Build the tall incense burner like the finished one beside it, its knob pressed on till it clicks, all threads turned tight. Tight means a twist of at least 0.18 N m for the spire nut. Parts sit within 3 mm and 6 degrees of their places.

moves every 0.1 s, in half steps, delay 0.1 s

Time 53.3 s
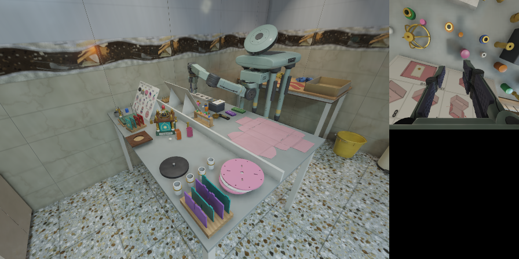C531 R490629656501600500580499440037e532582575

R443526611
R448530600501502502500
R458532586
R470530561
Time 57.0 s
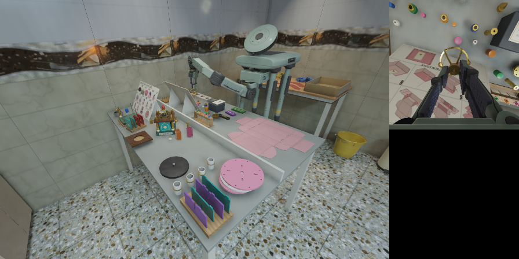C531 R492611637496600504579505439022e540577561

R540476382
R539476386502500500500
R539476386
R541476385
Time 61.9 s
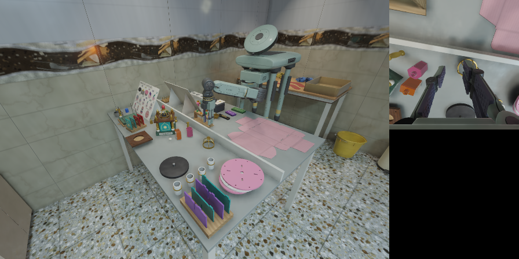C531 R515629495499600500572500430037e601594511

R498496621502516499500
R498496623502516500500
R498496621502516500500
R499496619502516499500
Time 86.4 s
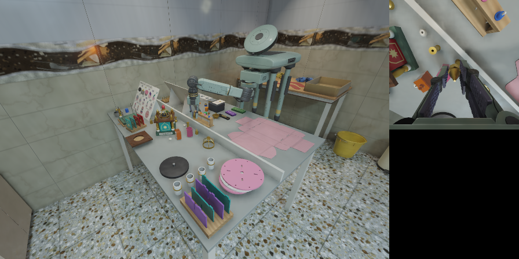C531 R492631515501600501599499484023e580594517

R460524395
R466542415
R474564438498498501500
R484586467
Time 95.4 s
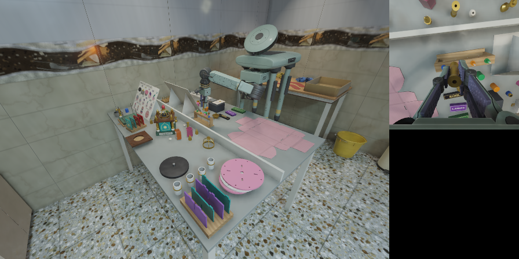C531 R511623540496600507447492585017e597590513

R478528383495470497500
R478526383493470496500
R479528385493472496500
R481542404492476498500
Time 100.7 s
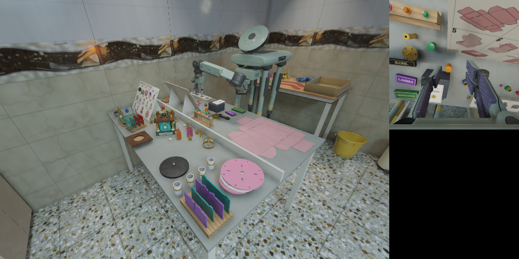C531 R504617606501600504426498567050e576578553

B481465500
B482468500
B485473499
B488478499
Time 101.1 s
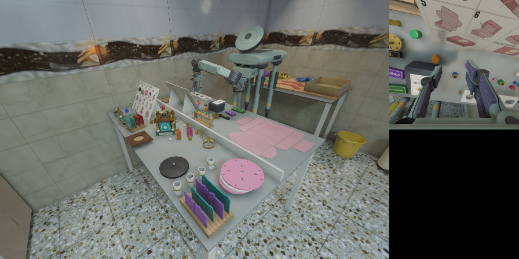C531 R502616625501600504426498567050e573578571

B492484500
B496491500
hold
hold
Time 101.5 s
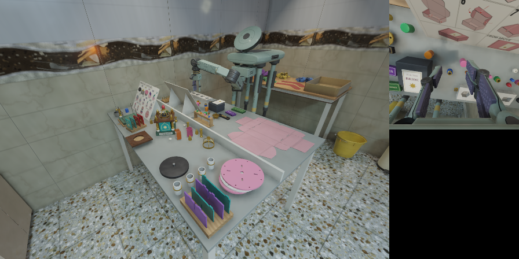C531 R500616632501600504426498568050e571578579

hold
hold
hold
R490508547500502500500
R480514594500504500500e429512528
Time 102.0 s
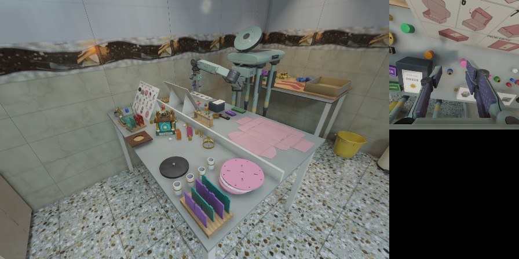C531 R500617632501600504426498568050e571578579

R477518616498504500500e412516540
R477518614498504501500e420502548
R478516612500504502500e422500555
R477516614500506502500e415518559
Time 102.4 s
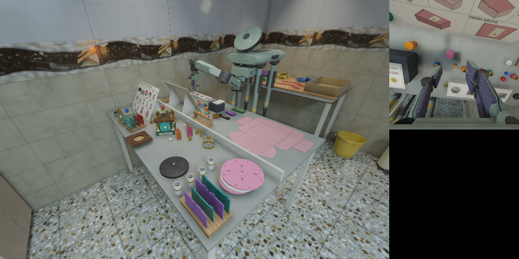C531 R497620651502600503428499569050e555579588

R476518610e422518565
R478518612500504500500
R477516614500504502500
R477516614500504502500
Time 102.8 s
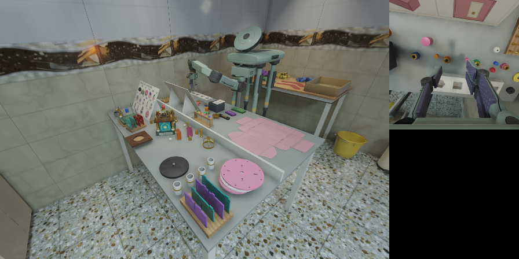C531 R491624678502600502431500572050e539581603

R476516612501504502500
R476518612501506502500
R477516608
R477516614500504500500e460516601
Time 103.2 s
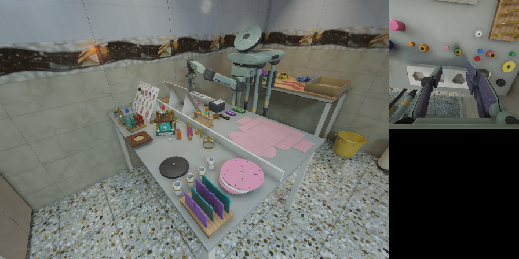C531 R487628703501600501433500574050e527580623

R476518613500506502500
R476518612
R476516610501504502500
R476518612500504502500
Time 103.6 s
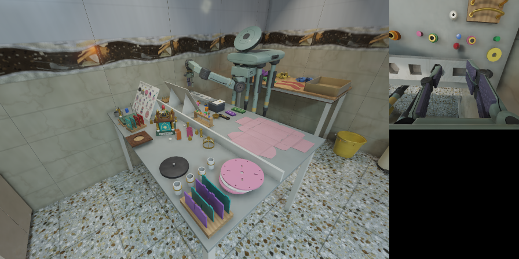C531 R482631727501600500436500576050e520584646

R474518611500504502500
R475518609501506502500
R479528600
R481542582500504502500
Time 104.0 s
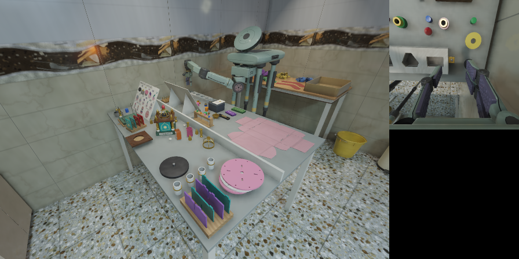C531 R478635752501600500438501579050e520589674

R486564554
R491578529
R492568508
R496546501
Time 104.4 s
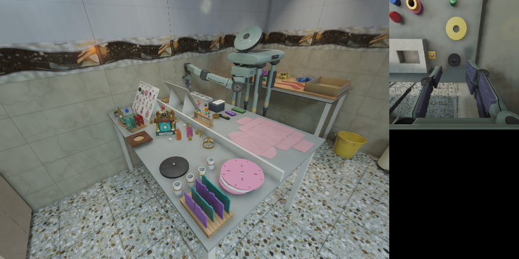C531 R475648765501600499440501580050e523597689

R499526498
hold
hold
hold
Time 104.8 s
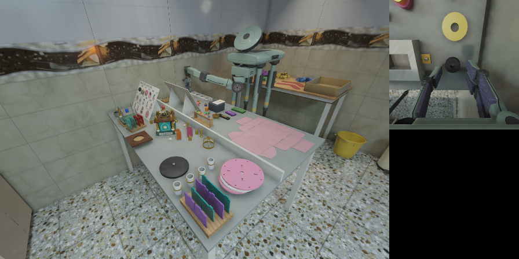C531 R475654765500600499440501580050e521600688

hold
hold
hold
R499500498
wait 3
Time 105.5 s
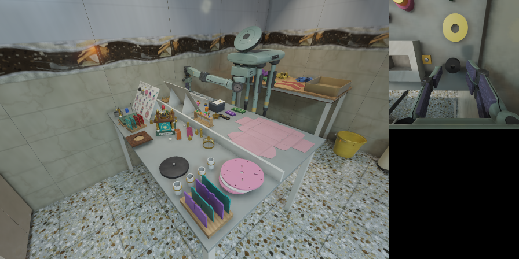C531 R475654764500600500440500580050e521600687

R502522499
R505540497
R505538497
R502522500502500500481
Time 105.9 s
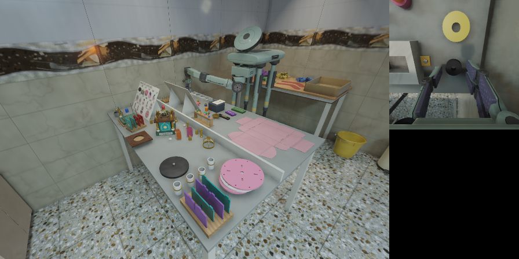C531 R475659764500600499440501580050e520602686

R500510500
hold
R500502500
hold
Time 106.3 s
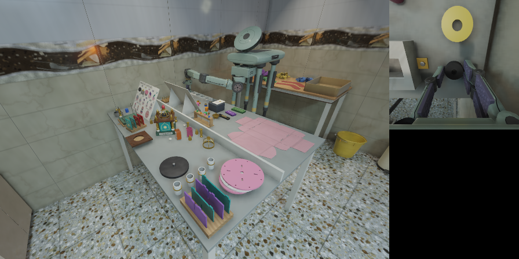C531 R475662764500600500440500580036e519603685

hold
hold
R500450500
R500402498
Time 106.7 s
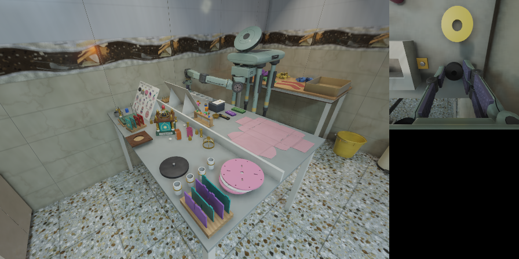C531 R475662764500600500440500580034e519603685

R502384490
R504400476500502500500
R507426448500504500500
R514446419500506498500e489454406
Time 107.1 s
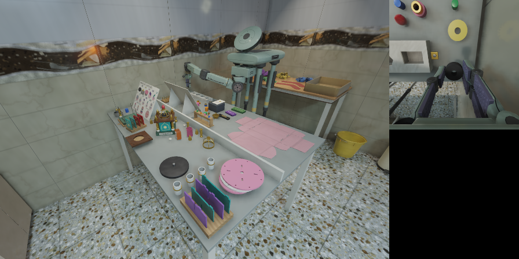C531 R476643763500600501440499580034e522593684

R517464399502506499500
R518474389502506499500
R518478387503508497500
R519478385503508497500
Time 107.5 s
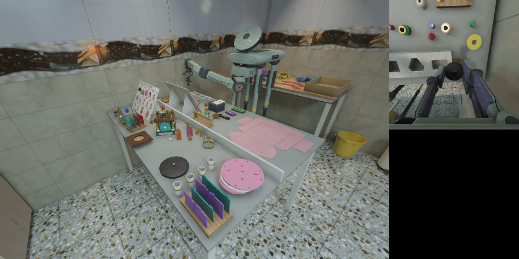C531 R479631741499600502444497583034e520584660

R520478381500508498500e515494382
R520476381500508498500e514514386
R519478385502508499500e521514392
R519478385502508499500e533506395
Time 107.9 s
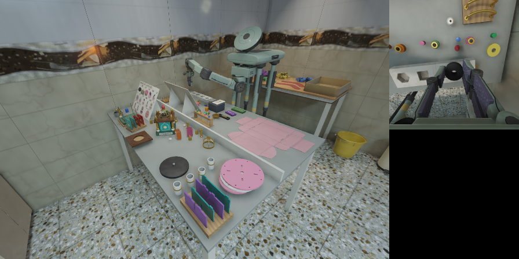C531 R482627719499600504449496586034e522583634

R521478386502508499500
R519478385500508498500
R518476381500508498500
R519476383502508499500
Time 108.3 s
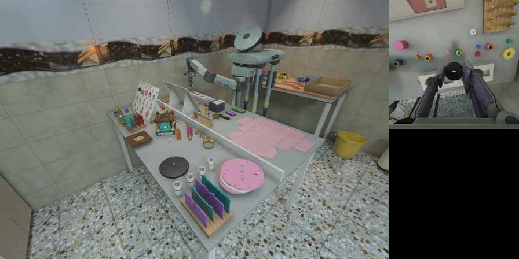C531 R487621691500600507454494589034e531583612

R519478383502508499500e564502419
R518478387502508499500
R519476383502508499500
R519476383502508499500
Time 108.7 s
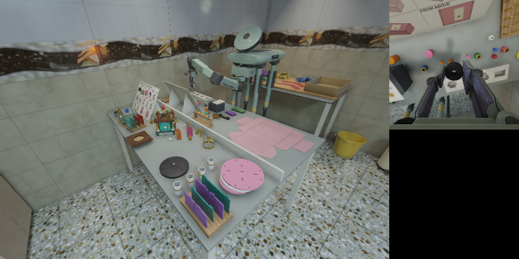C531 R491616667500600509460492591034e544584594

R519478385502508500500
R517478383502508500500e566506453
R519476385502508500500e578482462
R519476385502508500500e576478470
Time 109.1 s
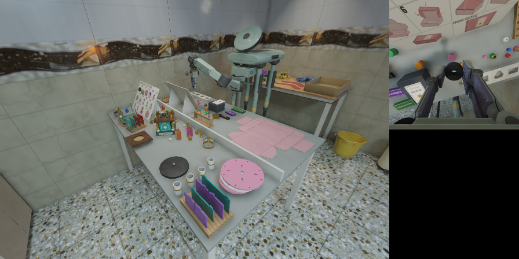C531 R495611641500599511465490593034e558587582

R519476385502508500500e560494474
R518478387502508499500e558488482
R518478389502506500500e553484487
R517478399500506500500
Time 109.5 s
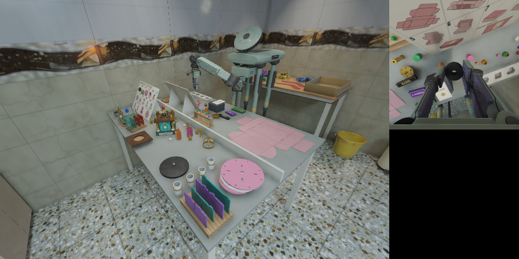C531 R498606616501599514471487595034e573584576

R513484425500506500500
R506492452e519492499
R502496476e514490501
Re506494501
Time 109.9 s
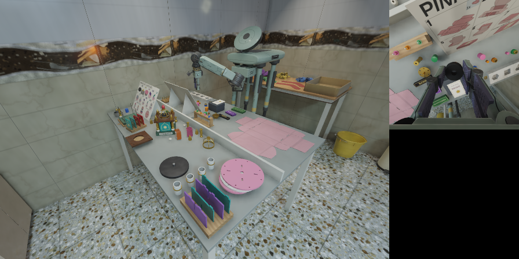C531 R501602599502599515475486596034e579582574

R500500500
hold
hold
hold
B503503500
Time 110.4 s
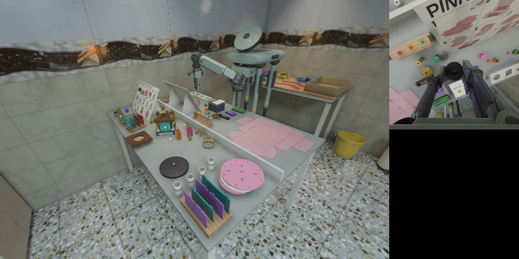C531 R501602598502599514475487596034e580582574

B510509500
B519518500
R499502496502500500500 B528527500
B534533501
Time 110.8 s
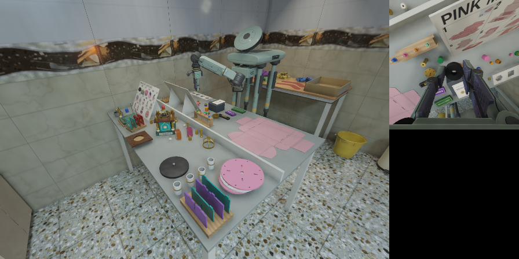C531 R500601591502599514475487596034e579581569

B537535501
B535533500
B530528500
B522521500
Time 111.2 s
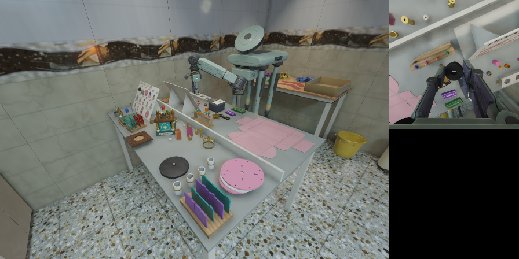C531 R497602569501599515475486596034e576582548

B512511500
hold
hold
hold
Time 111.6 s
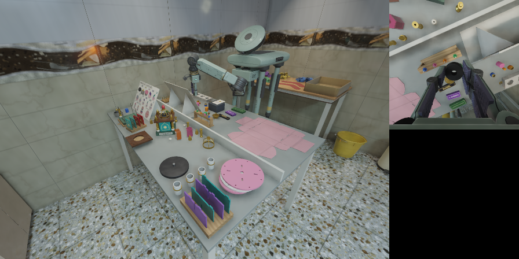C531 R495602563501599515475486596034e574582539

hold
hold
hold
R460526504497518503500
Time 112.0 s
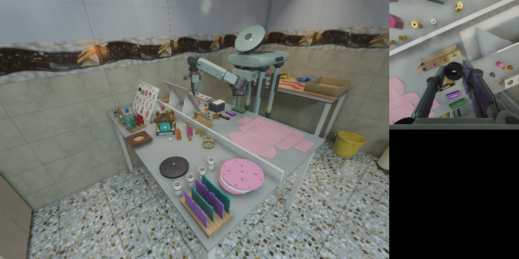C531 R496602563501599515475486596034e574582540

R419552509495536505500
R402564510493542504500
R402560510492542506500
R404558511494542507500
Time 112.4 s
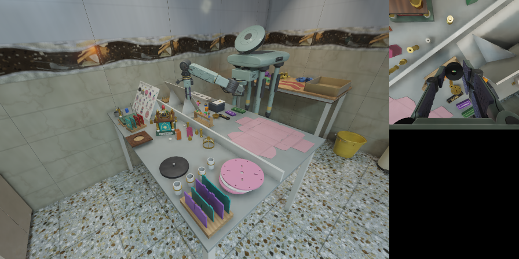C531 R479612565502599511500489599034e562586542

R402562512494542507500e429510538
R401564510492542506500e429506544
R402560510492542506500
R402560510492542506500
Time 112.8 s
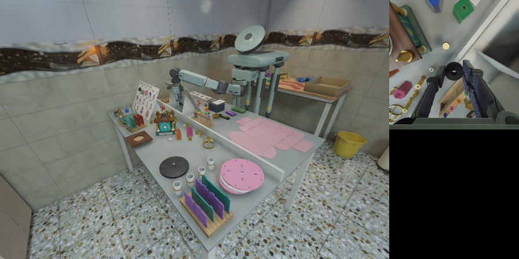C531 R459625568502600506530494595034e545590551

R402564510493544504500
R418570508493536504500
R436578507493528502500
R460588502495518503500
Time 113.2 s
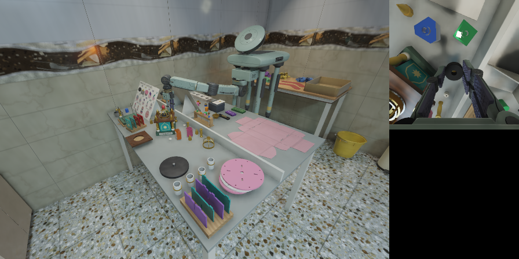C531 R440640570501600502556498583034e529596563

R479594501497508503500
R492582498500502502500
R498562500
R500540500
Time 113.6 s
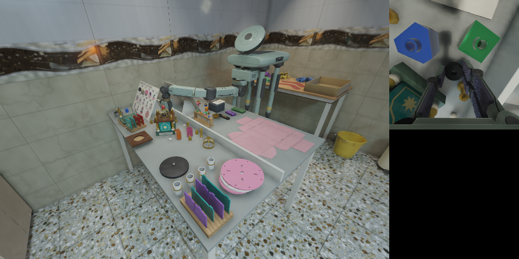C531 R436658570500600500561500579034e525605565

R500518500
hold
hold
R500500500
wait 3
R500500502
hold
R501500502
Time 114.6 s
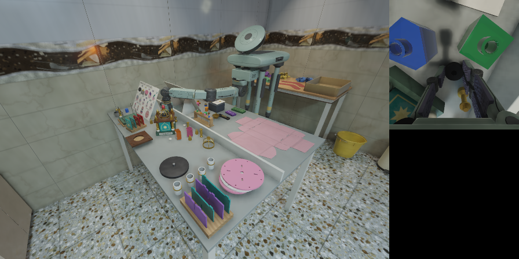C531 R436662570500600500561500579034e526608564

hold
hold
hold
R500500500500500500515
hold
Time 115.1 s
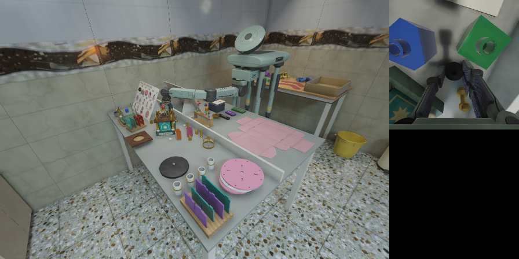C531 R436662571500600500561500579034e526608564

hold
hold
hold
hold
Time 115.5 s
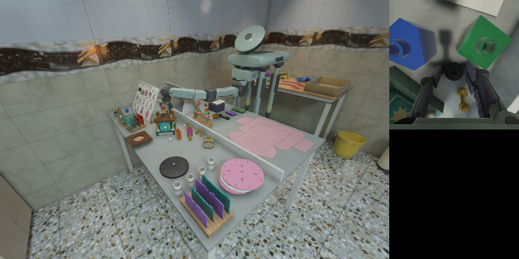C531 R436662571500600500561500579050e526608564

R500472500
R500424500
R509392496498498501500
R525388492494494507500
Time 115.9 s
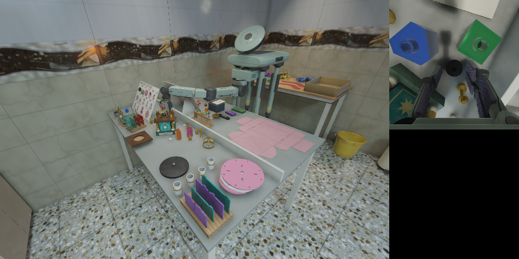C531 R436655571500600500561500579050e526605565

R548406483489488512487
R572422475485482517500
R590430471482478522500
R599434469482476524500
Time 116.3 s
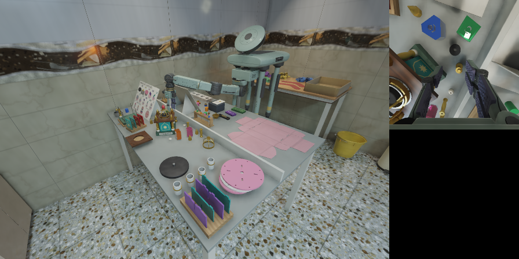C531 R443635568493600494556509583047e538592556

R599436469483476525500
R601436468483476527500e621466454
R601436468485478527500e612496456
R599436467487478528500e608504463
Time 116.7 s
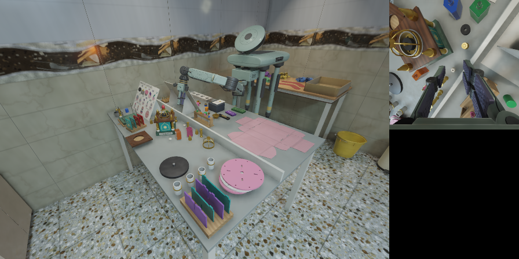C531 R467619560475593475534533588037e564582543

R599436467486476530500e615494476
R597436469486478530500e615492486
R598446479489480526500
R598466498495480521500
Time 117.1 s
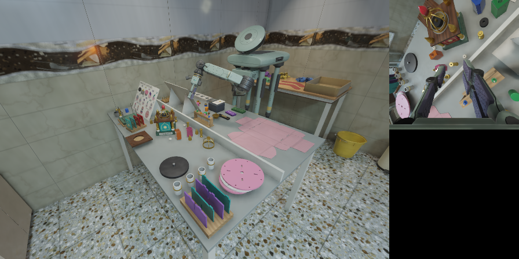C531 R488605553459582460510547588037e589582537

R592492521499480512500
R592516546504480501500
R591534564508480494500
R591542572508480492500
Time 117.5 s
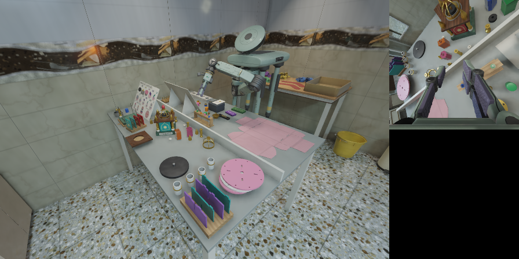C531 R509602557457577453493549587037e606581537

R581542578509482490500
R559536583511486490500
R532530595511490490500
R497522602511496488500e421444526
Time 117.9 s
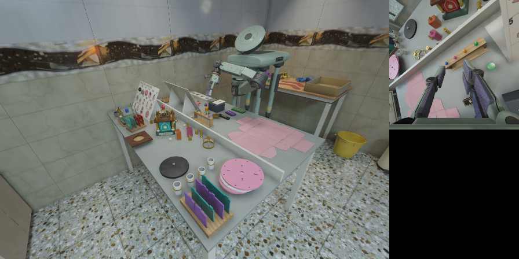C531 R526610574467582452484545588037e609576540

R470518610511502488500e381456524
R459514613513504489500e354478523
R454512616513504489500e342494530
R452512618513506491500e345504541
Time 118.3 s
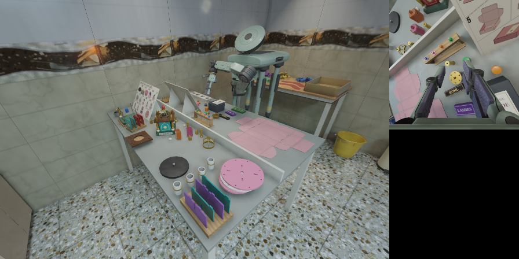C531 R522614597474587458487540591037e586567546

R454512618513506491500e351516551
R455512614513506491500e371512562
R454512616512506493500e377520570
R455510614512506493500e388524575
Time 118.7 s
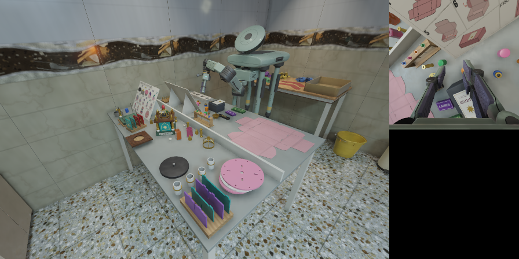C531 R513617622480592466493533594037e554568557

R455512612512506493500e410516578
R455512614512506493500e427506585
R454512616512508493500e437506587
R452512616512508493500e441512588
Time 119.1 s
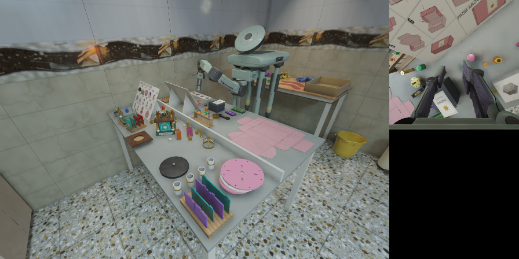C531 R503619647485595474499526597037e534571576

R453512612512506493500e447518588
R453510612514506493500e453522587
R453510614514506495500e459524591
R453512614514506495500
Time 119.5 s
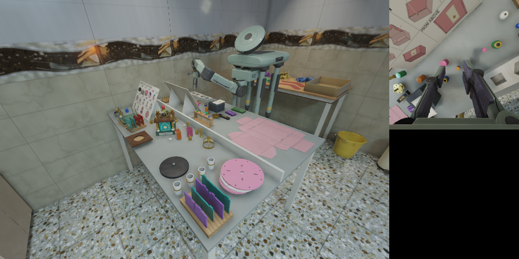C531 R494622672490598482504518598037e522574596

R453512612514506493500
R451512613514506493500
R451512613514506495500
R453516614514508495500
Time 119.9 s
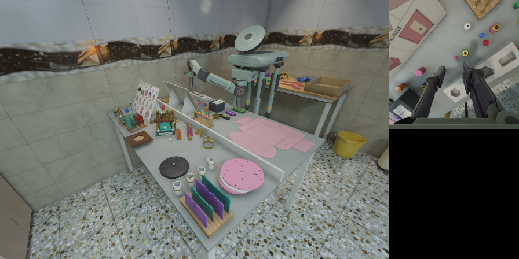C531 R484624697496600491509509599037e515580618

R457528596511506497500
R467552574509504498500
R477574544506502500500
R487596519
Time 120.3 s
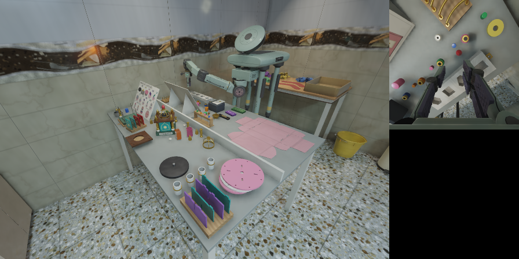C531 R476631718500600498513502599037e514588639

R493592502e486532482
R497568497e490522481
R499536498
R498516500
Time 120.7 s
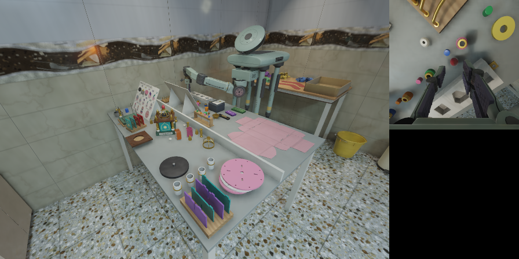C531 R475649720500600499514501599037e512595639

R498502500502500500500
hold
R500500500
R500518500
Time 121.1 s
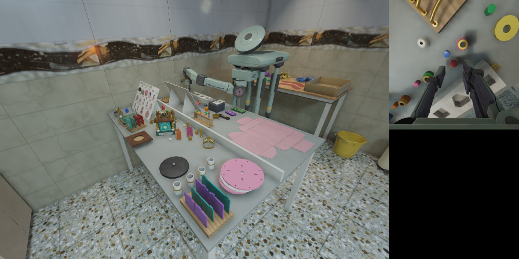C531 R475651720500600500514500599037e511596638

R502548500
R500556498
R500544498
R500522500500500500475
